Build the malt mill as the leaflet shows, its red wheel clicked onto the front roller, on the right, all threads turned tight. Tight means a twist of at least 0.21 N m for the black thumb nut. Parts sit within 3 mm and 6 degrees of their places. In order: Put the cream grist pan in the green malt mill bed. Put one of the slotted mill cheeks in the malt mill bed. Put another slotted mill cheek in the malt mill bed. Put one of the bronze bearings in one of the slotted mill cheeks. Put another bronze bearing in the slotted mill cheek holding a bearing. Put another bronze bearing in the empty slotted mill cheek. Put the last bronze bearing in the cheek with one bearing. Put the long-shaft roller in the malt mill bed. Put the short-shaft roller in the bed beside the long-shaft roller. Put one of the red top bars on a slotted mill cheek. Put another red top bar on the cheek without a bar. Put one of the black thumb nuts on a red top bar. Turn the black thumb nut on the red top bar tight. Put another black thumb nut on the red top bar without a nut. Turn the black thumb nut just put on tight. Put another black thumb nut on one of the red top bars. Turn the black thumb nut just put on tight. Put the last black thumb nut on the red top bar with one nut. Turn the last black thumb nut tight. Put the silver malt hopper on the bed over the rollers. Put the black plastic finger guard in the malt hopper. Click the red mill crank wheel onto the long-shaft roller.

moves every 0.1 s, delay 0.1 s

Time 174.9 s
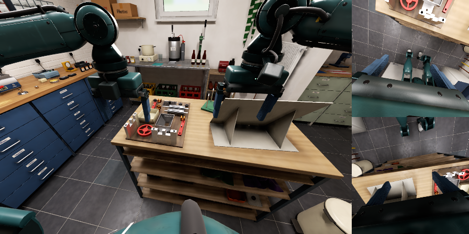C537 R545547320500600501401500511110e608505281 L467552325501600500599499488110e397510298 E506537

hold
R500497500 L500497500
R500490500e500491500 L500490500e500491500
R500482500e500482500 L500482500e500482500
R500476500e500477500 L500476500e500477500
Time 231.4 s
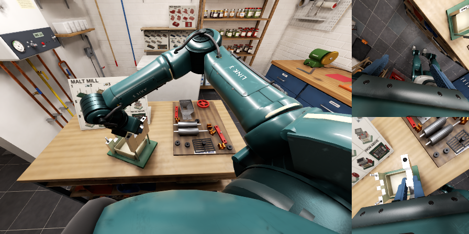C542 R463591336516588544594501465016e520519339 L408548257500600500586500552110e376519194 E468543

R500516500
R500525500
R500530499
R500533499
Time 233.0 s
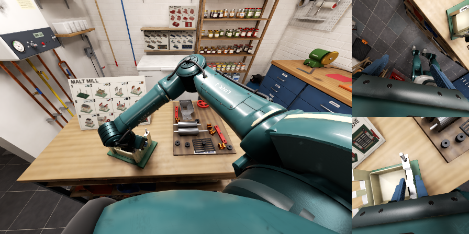C542 R463615336516588545594501465026e515533339 L408548257500600500586500552110e376519194 E468543

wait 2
R500493500
R500485500
R501478501500502501500e506483501
R503473503499504502500
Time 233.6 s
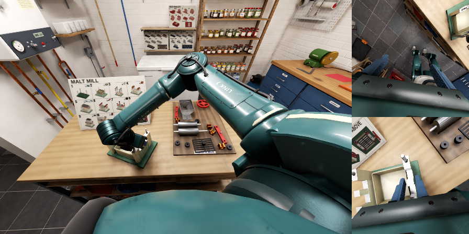C542 R463612336516588545594501465026e515532339 L408548257500600500586500552110e376519194 E468543

R509466511497508505500
R516465521496513508508
R525476534495518510500
R531490542493521511500
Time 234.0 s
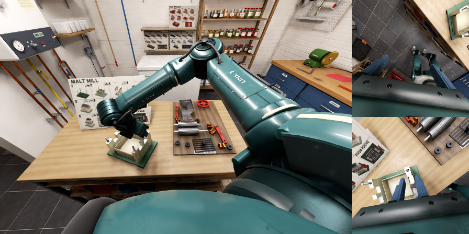C542 R467598341514591540588506454031e525523342 L408547257500600500586500552110e376519194 E468543

R534503545492524511500
R534512544492526511500
R533517543492526510500e540513502
R532520543491526509500
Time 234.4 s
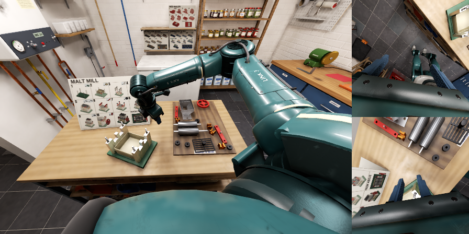C542 R480598359509596525565513425034e548526345 L408547257500600500586500552110e376519194 E468543

R532522543491525508500
R532523542492524507500
R531523540493522505500
R528524537493519503500
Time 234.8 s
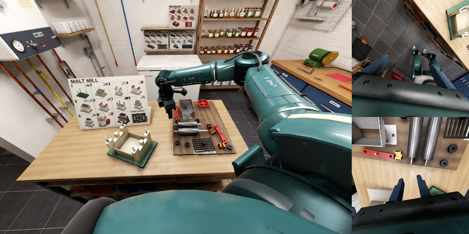C542 R494607378503600509531508405034e559533345 L408547257500600500586500552110e376519194 E468543

R521524529495513502500
R514522519497508501500
R507518509499504501500
R502513503
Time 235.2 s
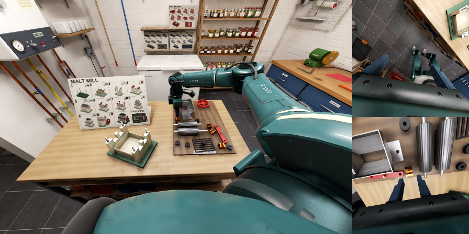C542 R504617390501600500510500401034e559540345 L408547257500600500586500552110e376518194 E468543

R500507500
hold
hold
hold
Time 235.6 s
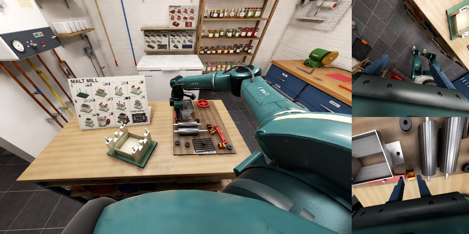C542 R505620391500600500509500400034e559542345 L408547257500600500586500552110e376518194 E468543

R500506500
R500512499501500501500
R500516499
R501515499
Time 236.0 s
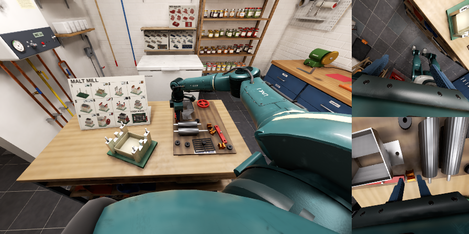C542 R505624391499600501509501400034e559543345 L408547257500600500586500552110e376518194 E468543

R500512500
R500510500
hold
R500502500
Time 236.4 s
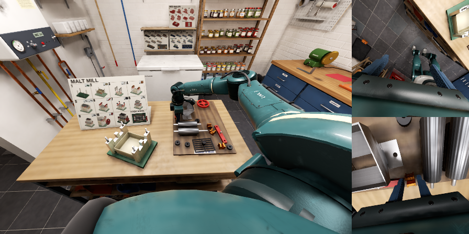C542 R505629391499600501509501400034e558546345 L408547257500600500586500552110e376518194 E468543

R500500500
R500500500500500500466
hold
hold
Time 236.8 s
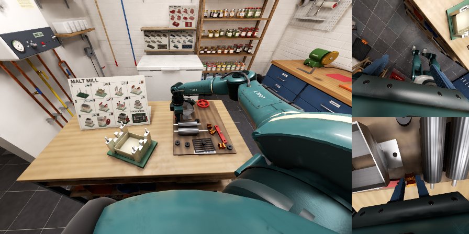C542 R505629391499600501509501400025e558546345 L408547257500600500586500552110e376518194 E468543

hold
hold
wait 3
R500493500
R500485500
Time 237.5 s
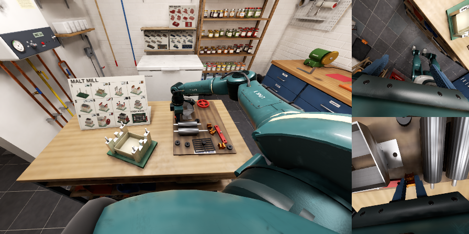C542 R505629391499600501509501400023e558546345 L408547257500600500586500552110e376518194 E468543

R498475499500498500500e505485500
R494467497499494500500e502482501
R485459493499490500500e499481501
R476456488500487500500e496480500
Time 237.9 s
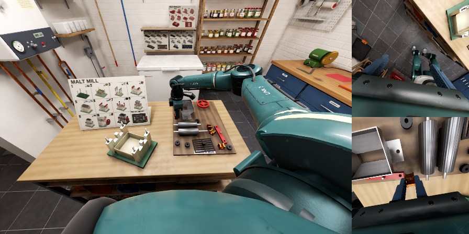C542 R503618390499600500515500401023e559541345 L408548257500600500586500552110e376519194 E468543

R466457482500484500500
R460463478500481500500
R454470475500479500500
R451476474500478500500
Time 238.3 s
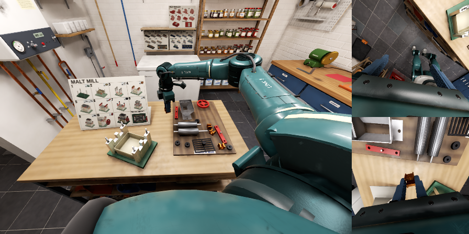C542 R488600382499600501540501408023e554534346 L408548257500600500586500552110e376519194 E468543

R449481473500478500500
R449484473500478500500
R448487472500478500500
R448490471500478500500
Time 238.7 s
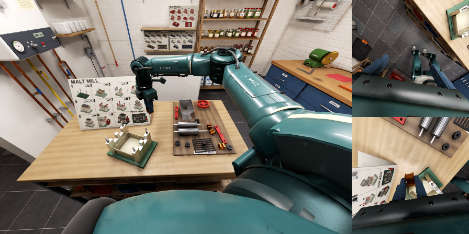C542 R466592370499600501568501427023e539530345 L408548257500600500586500552110e376519194 E468543

R447494471500478500500
R448498472500480500500
R451506473500483500500
R456514476500485501500
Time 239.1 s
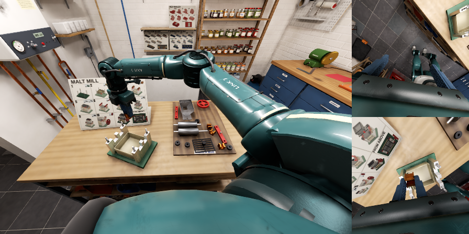C542 R443590358500600500587500451023e518531340 L408548257500600500586500552110e376519194 E468543

R469522483500489501500
R482525490500493501500
R493521496500496500500
R498514499
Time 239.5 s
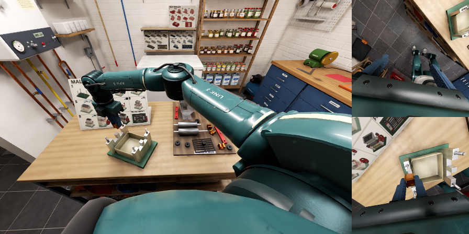C542 R431600351500600500594500465023e504536333 L408548257500600500586500552110e376519194 E468543

R500507500
hold
hold
hold
R500500500500499500500
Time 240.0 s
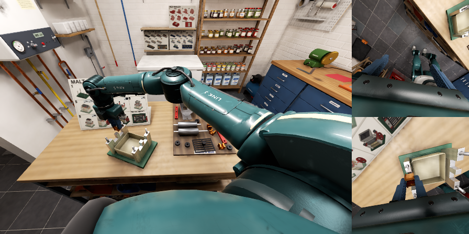C542 R431603351500600500594500465023e503539332 L408548257500600500586500552110e376519194 E468543

R499502501501499501500
R499504501501499501500
R500505500
R500505500
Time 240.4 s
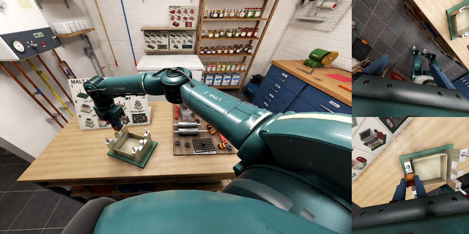C542 R431604352499600501594501467023e503539332 L408548257500600500586500552110e376519194 E468543

R500505500
R500504500
R500505500
R500507500
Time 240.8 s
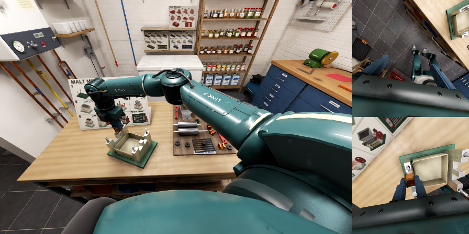C542 R431605352499600501594502467023e503540332 L408548257500600500586500552110e376519194 E468543

R500500500
hold
hold
hold
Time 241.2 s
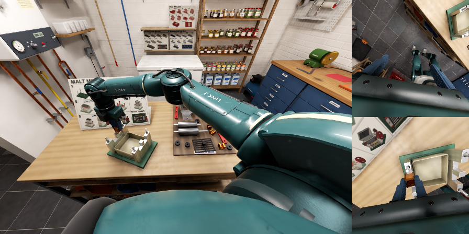C542 R431605352499600501594501467023e503540332 L408548257500600500586500552110e376519194 E468543

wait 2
R500500499
R500501498
R500502499499500499500
hold
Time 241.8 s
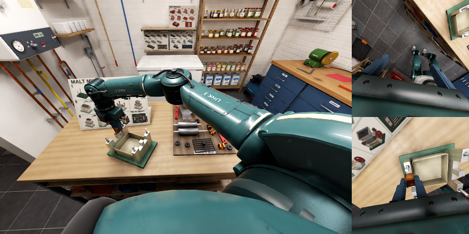C542 R431605351499600501594501467023e503540332 L408548257500600500586500552110e376519194 E468543

R499500500500500500500
R500499501
hold
R501499500
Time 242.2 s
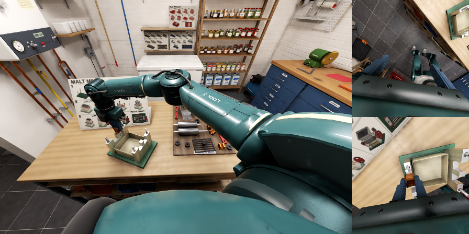C542 R431606352500600501594501467023e503540332 L408548257500600500586500552110e376519194 E468543

hold
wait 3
R500501500
R500503500
R500505499
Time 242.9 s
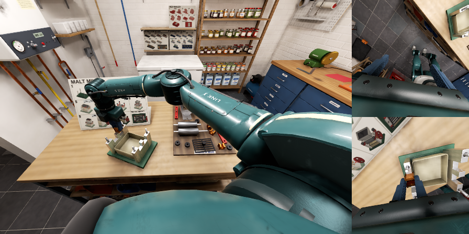C542 R431606352499600501594501467023e503540332 L408548257500600500586500552110e376519194 E468543

R500505499
R500505500
R500505500
R500505500
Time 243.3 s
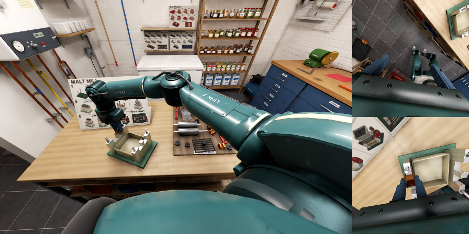C542 R431608352500600501594501467023e503541332 L408548257500600500586500552110e376519194 E468543

R500505500
R500505500
R500505500
R500505500
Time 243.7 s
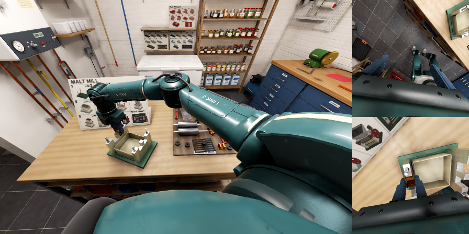C542 R431610351499600501594501467023e502543332 L408548257500600500586500552110e376519194 E468543

R500505500
R500504501
R500502501
hold
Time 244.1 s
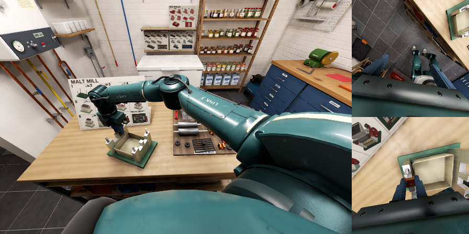C542 R431612352499600501594501467023e502544331 L408548257500600500586500552110e376519194 E468543

hold
R500500500
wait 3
R500500500500500500510
hold
hold
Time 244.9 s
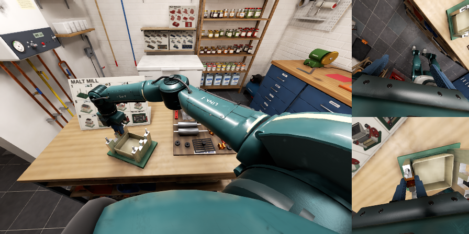C542 R431612352500600501594501467026e502544331 L408548257500600500586500552110e376519194 E468543

hold
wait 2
R500494500
R501487501
R502479501500499500500
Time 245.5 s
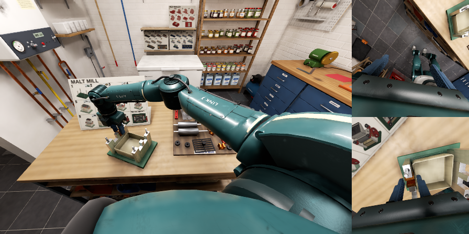C542 R431611352500600501594501467033e502543331 L408548257500600500586500552110e376519194 E468543

R504473501500497500500
R514466502500495500500
R527464503500493500500
R543472506499490500500
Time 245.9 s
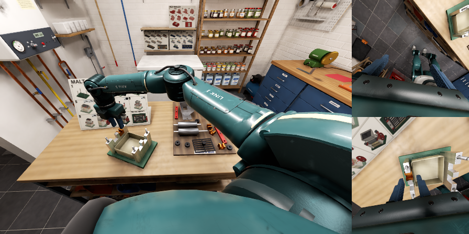C542 R434600352499600501596501471033e507537335 L408548257500600500586500552110e376519194 E468543

R553483507499487500500
R558495507499486499500
R560503507500485499500
R560509507499484499500
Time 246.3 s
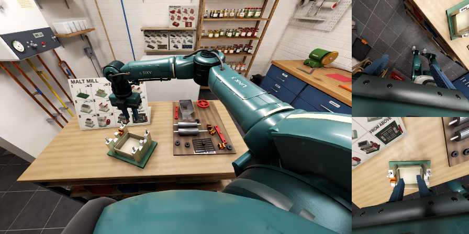C542 R455591354499600501599501488033e529531344 L408548257500600500586500552110e376519194 E468543

R560512508499484499500
R559515507499483499500
R559516507499483500500
R559516507499483500500
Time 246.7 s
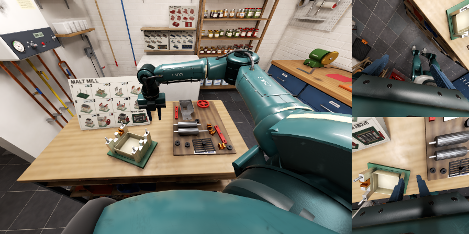C542 R480596357500600501599500512033e554532346 L408548257500600500586500552110e376519194 E468543

R559515507500482499500e550505488
R558515507500482499500e549503484
R558515507500483499500e547505481
R558515507499484500500e544507478
